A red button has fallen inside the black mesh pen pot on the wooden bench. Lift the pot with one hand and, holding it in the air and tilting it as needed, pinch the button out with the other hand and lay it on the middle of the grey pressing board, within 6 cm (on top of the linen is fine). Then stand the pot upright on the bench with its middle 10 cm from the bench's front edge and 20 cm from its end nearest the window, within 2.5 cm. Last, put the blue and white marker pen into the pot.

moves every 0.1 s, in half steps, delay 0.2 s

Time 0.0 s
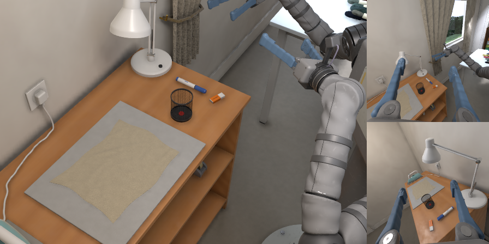C547 R536739605419514444447524582124e649780612 L570688501463512592589534531124e581727373

hold
R496512491502502499500
R490532474504502500500
R481560454507504501500
R474584435510506502500
R469598424512508501500
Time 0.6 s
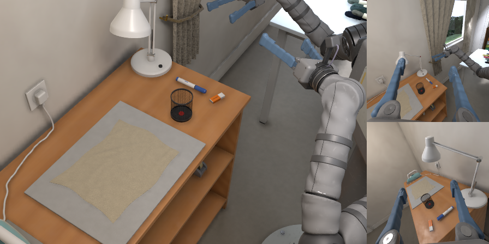C547 R535742603418515444448523582124e649781611 L570688501463512592589534531124e581727373

R467604418513510500500
R466606417513510500500e517550437
R466606417513508500500e514548434
R468606416513508500500e511546433
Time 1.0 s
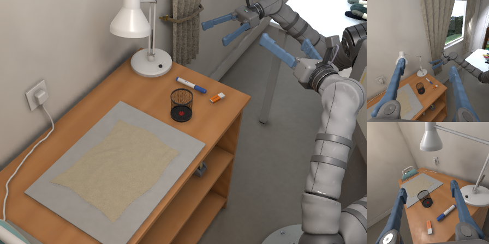C547 R530758591416518449452517586124e652789603 L570688501463512592589534531124e581727373

R468606416513508500500e509542434
R468606416515508500500e508540432
R466608417514508498500
R466606417514508498500
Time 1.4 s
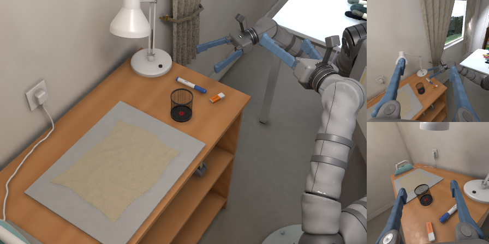C547 R524775577413521455456510589124e655796592 L570688501463512592589534531124e581727373

R468602420513508499500
R473586431511506499500
R480566447508504498500
R487542466506502499500
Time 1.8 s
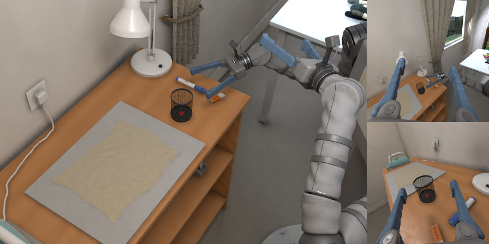C547 R519792564411524461460503592124e655803581 L570688501463512592589534531124e581727373

hold
hold
R500502500
hold
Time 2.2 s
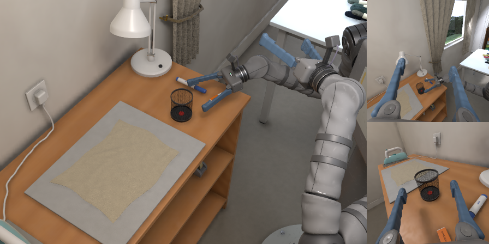C547 R517799558411526463462500592124e655805574 L570688501463512592589534531124e581727373

hold
R478512490
R456522481
R434532471
R428534469e435514468
R431534470
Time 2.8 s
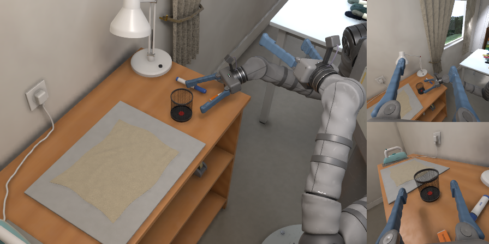C547 R514801557411526463461500592124e652806574 L570688501463512592589534531124e581727373

R439530473
R459520484
hold
hold
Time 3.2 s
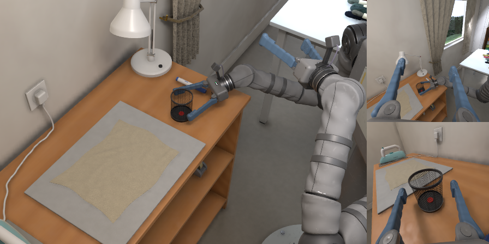C547 R503806552411526463461500592124e642808569 L570688501463512592589534531124e581727373

hold
hold
R500500500500502500460
R500500500500500500460
R500500500500500500460
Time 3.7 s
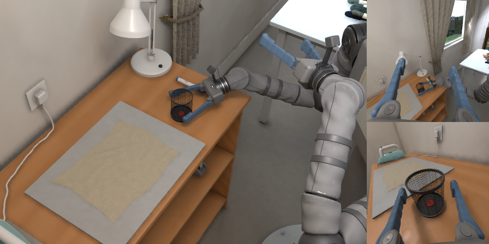C547 R500807551411526463461500592124e640808568 L570688501463512592589534531124e581727373

R500500500500500500460
R500500500500500500471
hold
hold
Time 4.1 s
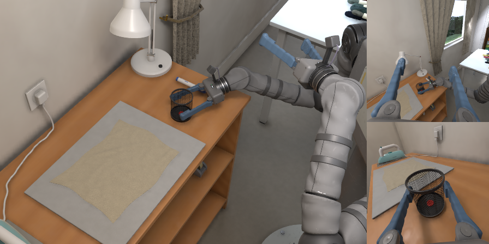C547 R500808551411526463462500592084e640808568 L570688501463512592589534531124e581727373

hold
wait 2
R499484498503500501500 L496506500500500496460
R495458494506500504500 L486518502502498490460
R490436483515498509500 L473538504505494478460
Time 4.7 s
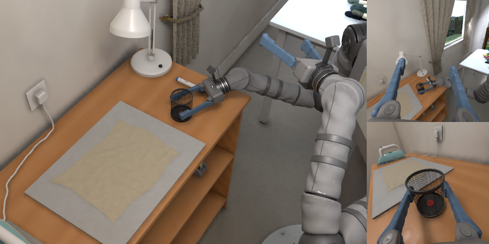C547 R500807551411526463462500592079e640808568 L570688501463512592589534531124e581727373

R482434471525494515500 L459558508507492468500
R477442460533492520500 L449572508508490459460
R473454455538490524500 L444578508510488456460
R471460452540492525500 L442582509509488454460
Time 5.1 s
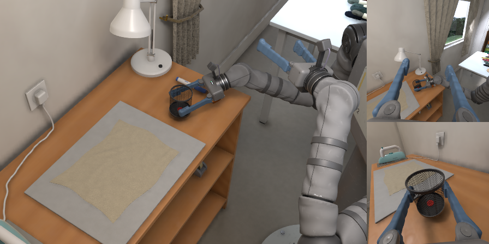C547 R499800549410525464461492592078e637808569 L566693502462514591591525534090e581732374

R471462452540492525500 L442584509511486453460
R471462452542492525500 L441584510512486455460
R472462454542492525500 L442582509512486455478
R475464454542494525500 L441582510510486456500
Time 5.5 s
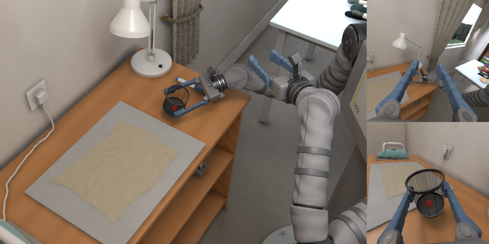C547 R494793542409520465459467585078e632807570 L557706503460519590591499540045e582743377

R475466456542494525500 L440582508510484456500
R479470459541496523500 L442584509510484456500
R480472465541496523500 L442584509512482455500
R483476473541496523500e480498494 L442584507512482455500
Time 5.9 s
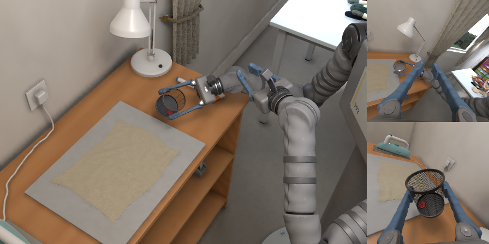C547 R490787534408516466463442573078e627806570 L547720505459523588584473546023e584754380

R487480477542496525500e484498494 L441582510512482455500
R490484483542496525500e491500491 L441582510513482457500
R493488485541496523500e495502489 L442582509513480457500
R493488490541498523500e498504486 L442582509513480457500
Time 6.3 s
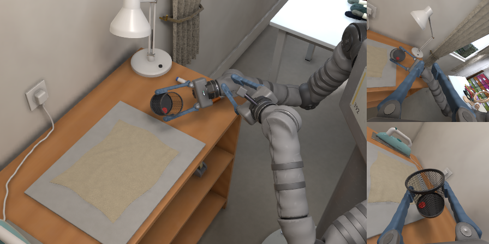C547 R487782529406512467471422555078e623806569 L538733506457528586570450551023e586764385

R496490491543498522500e499504483 L442582507511478457500
R495490494543500522500e501506482 L442584507511478457500
R497492495543500522500e503506483 L442584507514478458500
R496492495538500520500e502504486 L442584509514478458500
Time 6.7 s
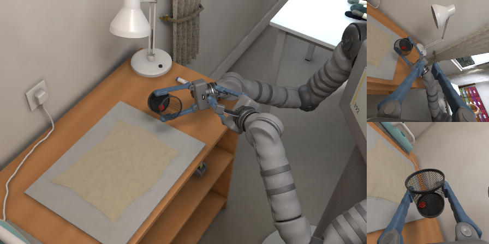C547 R485781527406507468481408534078e623806567 L528747508456532583549431553023e589772391

R497494495532500516500e501504488 L442582509514478458500
R498496496523500511500e501502493 L441582510514476458500
R499498498e500502496 L441582510514476458500
L440582508515476460500
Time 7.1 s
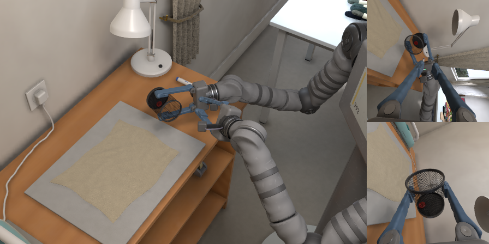C547 R485779526405503469492401513078e623807564 L518760509454537581524418552023e591778398

L442582509515474460500
L446578507514476463500
L452570507511478466500
L460556505508482474500
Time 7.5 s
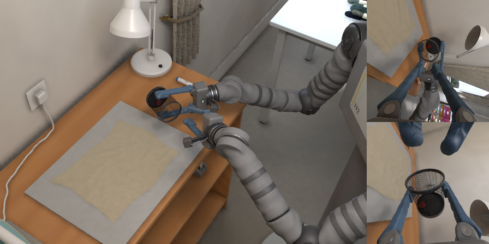C547 R485779526405502469495400507078e623807563 L509774511453541578498411546023e593782406

L473540504505486482500
L483524501504492489500
hold
hold
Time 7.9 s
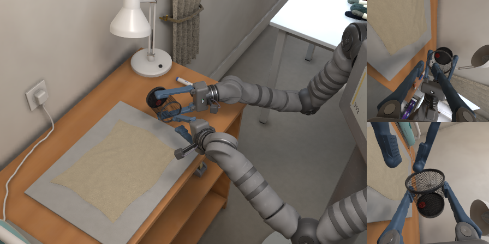C547 R485779526405503469495400507078e623807563 L502784512452545575478411539023e593784412

hold
hold
R502498499503500503500 L493502510
R501494497507500506500 L488502521
R503492497513500509500e503502497 L482504528
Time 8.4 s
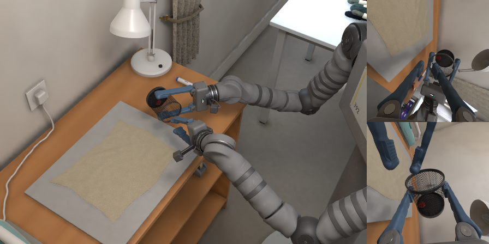C547 R485779526405503469495400507078e623807563 L501785512452545575476411538023e593785413

R503490497516500510500e504502494 L481504531
R505490496518500511500e505504491 L480504529
R505490496518500511500e506502493 L482502528
R506490493519500513500e507504490 L488502521
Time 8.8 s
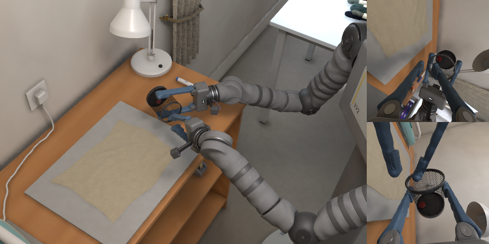C547 R485778525405500469499400501078e623807563 L498786515452545575476411538023e591783417

R505488491519500513500e506504489
R507488490522500514500e507504486
R505488491522500514500e507504486
R506490493518500511500e506504489
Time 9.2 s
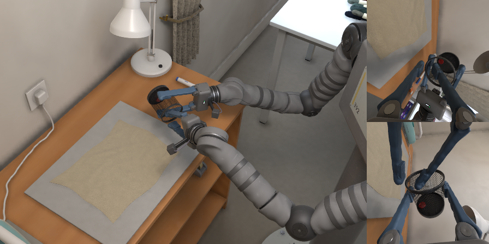C547 R486777524405497469506401491078e624808562 L496786519452545575476411538023e590782421

R504492494513500509500e504502489
R503496497510500507500
hold
hold
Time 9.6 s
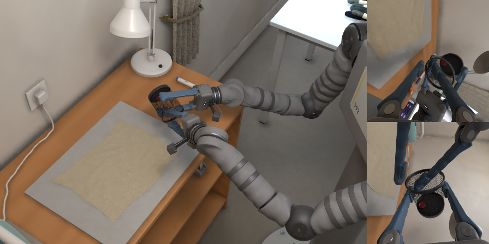C547 R487775523405494469513403480078e625808560 L496786519452545575476411538023e590782421

R500498500500500500500
hold
hold
hold
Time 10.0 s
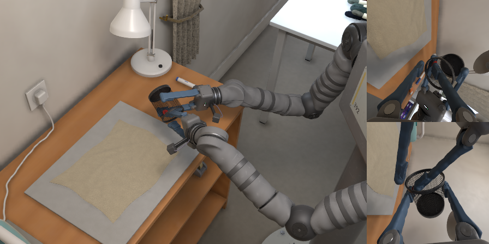C547 R487775523405493468514404478078e625809560 L496786519452545575476411538023e590782421

R502498499503500503500 L501498497503500503500
R501496497509500505500e503502497 L504494494509500505500
R503496497512500508500e502502495 L506490493512500508500
R504494494512500508500 L506486493512500508500
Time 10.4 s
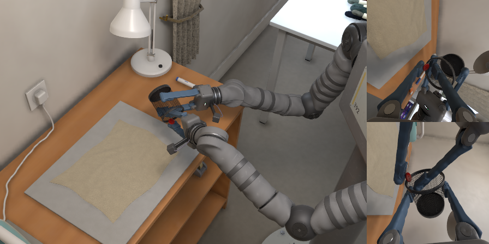C547 R487775523405493468514404478078e625809559 L496786519451545575476411538023e590782421

L504484494
L502484495503498503477
L499480498
L499478503
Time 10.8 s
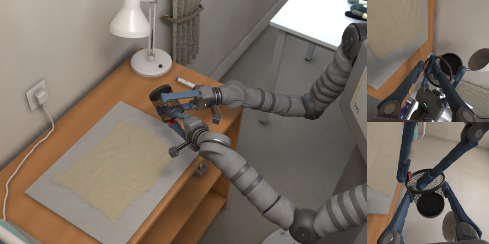C547 R487774522406491468518406472078e626809559 L497785518450538578479408532023e593785420

L497484503
hold
hold
hold
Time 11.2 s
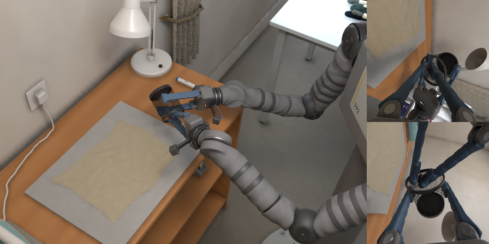C547 R487774522406491468518406471078e626809559 L496781518449538577480407532002e592785419

L512500473499500498500
L518504448496496495500
L501518431489488485500
R500500500 L474532435481480478500
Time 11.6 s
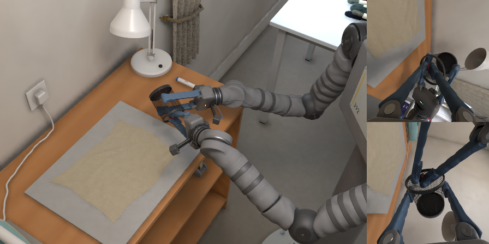C547 R487774522406491468518406471078e626809559 L497781516449538577479408532002e592784419

R504502505494500496500e507504486 L450542444476474472500e459454488
R509506509485498491500e512506474 L439548449473468471500e443434491
R515508513474498486500e518508472 L433548451473466471500e436418490
R520512515465496481500e521508475 L429552451471464471500e432408496
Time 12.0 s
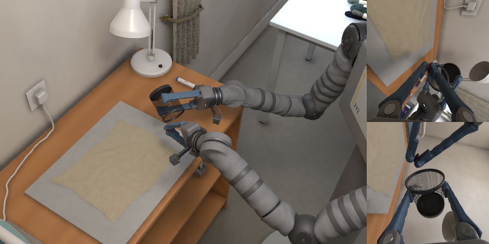C547 R488774522406492468518405473078e626809559 L493786506447551567465414537002e591782414

R522512519461496478500e523506478 L423556448472464473500e431396508
R524514520459496477500 L416562446473466475500e433390527
R523512520459496477500 L403568448477470478500e440392552
R523514520459498477500 L396570451481474482500e451404584
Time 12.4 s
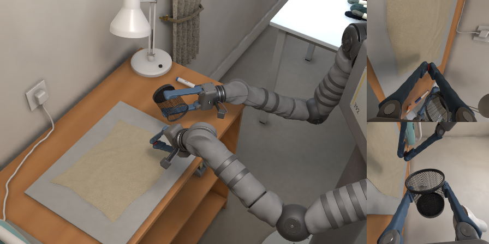C547 R491776525406496467508401492078e629810554 L482795498445569547444428541002e580769413

R523512520461498478500 L404564459486480489500
R522510519464498479500 L420554469490486493500
R522510519464498479500 L444548480
R522512519463500477500 L467542491496496500500
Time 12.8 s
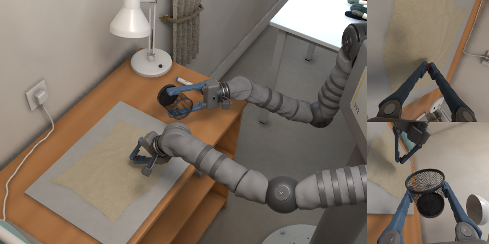C547 R495778528406500466495401515078e632811551 L465806490447579532432438539002e572752424

R524514520460500476500 L486534498498498501510
R524514520460502475500 L493520503498500501508
R525512521460502475500 L495506504
R523512520460502475500e509502472 Le502472543
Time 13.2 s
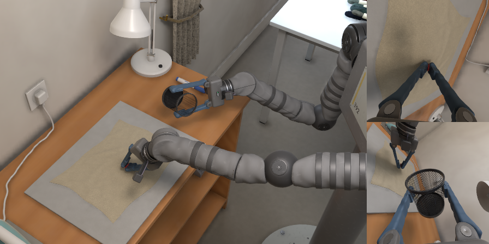C547 R498780531406505465482408535078e635811548 L460813488447580530430440538004e571746440

R523512522458502475500e507500472 L497494499e500494504
R523514520458502475500 L505492496
R523514522460504475500 L518490487
R524514520460506476500 L537492481e499556368
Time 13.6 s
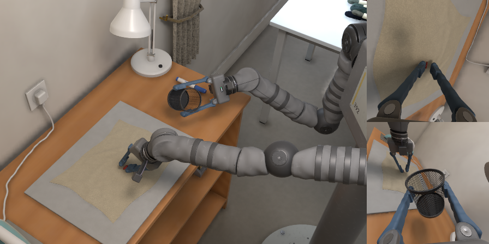C547 R502782535407510465470422556078e637812544 L459812489447580529430440539014e571743445

R525516521460506476500 L551480476
R528522522460506475500 L558458473
R529524524460506475500 L560436472
R529528524460506475500e510500480 L557414471
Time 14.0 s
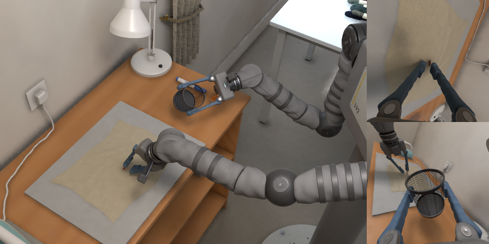C547 R506785538408515464463442572078e638812540 L464810486447580529430440539014e571750428

R530534526460508475500 L547414474501500497531
R533540529461508474500 L535426480
R536550530461508474500 L521450488
R537556533461508474500 L511472495500502500500
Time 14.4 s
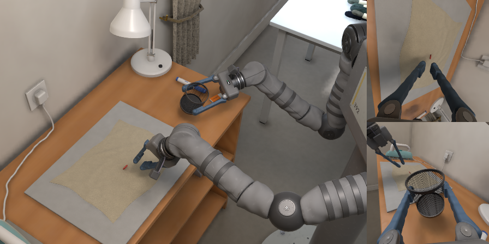C547 R511789542409520463459466585078e640812537 L473797481447580529430440538014e572749410

R535558532465508477500
R530550526469506481500e531500510
R522536519478506486500e527500516
hold
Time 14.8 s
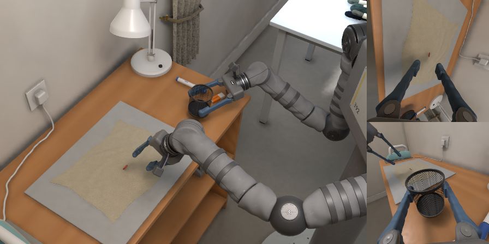C547 R517798548410525463460491591078e644811536 L475793480447580529430440539045e572747405

hold
hold
hold
L475512512502498504500
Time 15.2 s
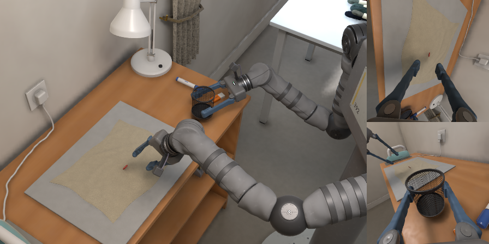C547 R519802549411526463461500592078e648811537 L475793480447580529430440539045e572747405

L447524524503494505500
L420538537504492509500
L409542542505490511500
L412544538506492513500
L424542535506492513500
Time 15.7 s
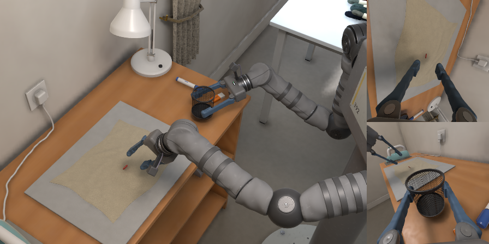C547 R519802549411526463461500592078e648811537 L468795483445578529431438537045e571747413

L449540524
L475538512
L492538502
L499536498
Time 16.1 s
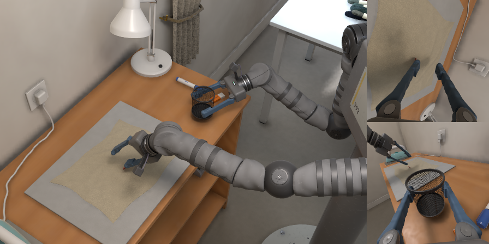C547 R519802549411526463461500592078e648811537 L456802489440574530433433532045e570746434

L499526498
hold
hold
hold
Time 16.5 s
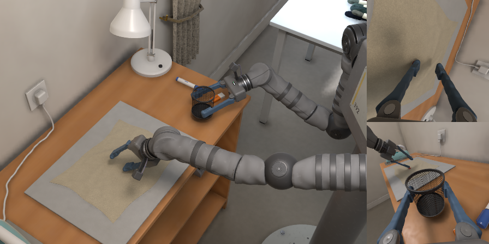C547 R519802549411526463461500592078e648811538 L455808489438573529434432531045e571747439

hold
L509478496
L520458491
L541440479
